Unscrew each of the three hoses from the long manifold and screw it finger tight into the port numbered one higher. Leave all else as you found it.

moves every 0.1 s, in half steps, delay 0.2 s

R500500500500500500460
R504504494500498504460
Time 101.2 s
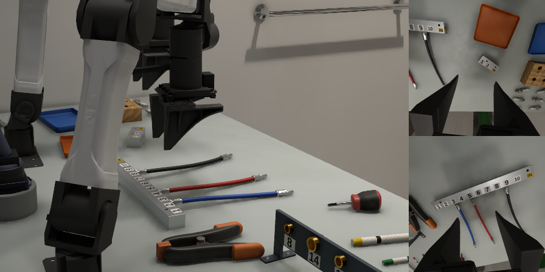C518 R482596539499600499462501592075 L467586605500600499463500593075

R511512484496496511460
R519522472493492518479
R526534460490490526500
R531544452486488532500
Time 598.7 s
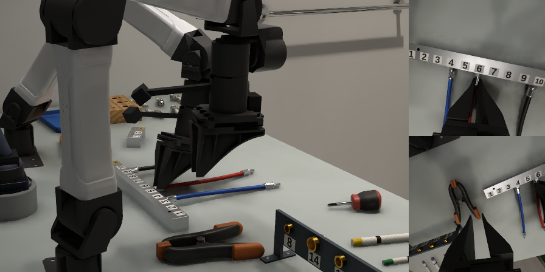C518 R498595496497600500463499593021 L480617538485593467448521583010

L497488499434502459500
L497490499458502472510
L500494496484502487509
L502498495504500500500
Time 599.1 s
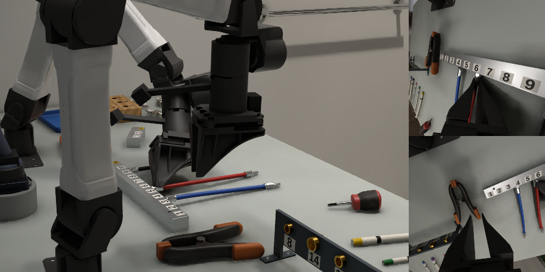C518 R498595496497600500463499593021 L479616538509568427461570560010

L500504496531500517500
L500506496560500533500
L504506494577502543500
L501508497587500550500
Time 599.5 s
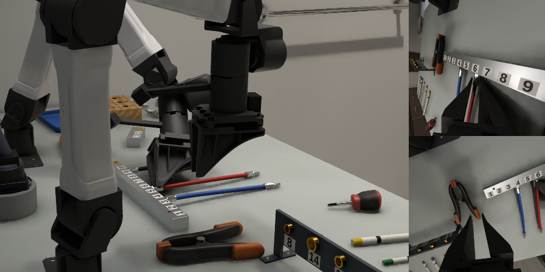C518 R498595496497600500463499593021 L479617538509567427461570560019

L494508501589500555500
L487504501586500552500
L487504501565500540500
L489506500543500525488
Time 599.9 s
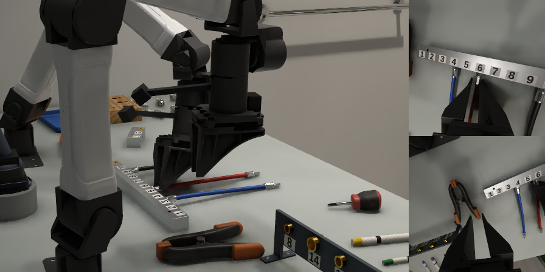C518 R498595496497600500463499593021 L480617537487593465448523582019

L494508501522500515500
hold
hold
hold
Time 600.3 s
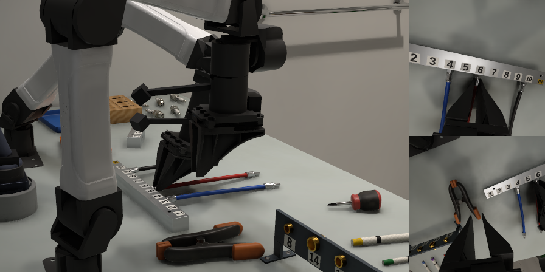C518 R498595496497600500463499593021 L479617538470595493447489584011

hold
L499508498503500501512
hold
hold
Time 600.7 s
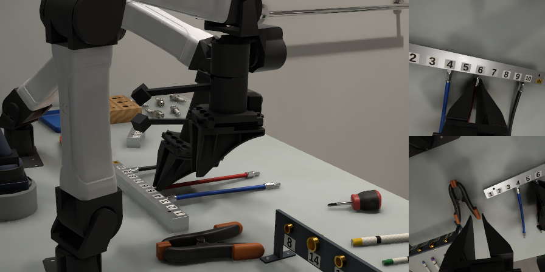C518 R498595496497600500463499593021 L479617538469595494447488584010

hold
L500504500
L502496499
L503488501
L504478500
L504476500
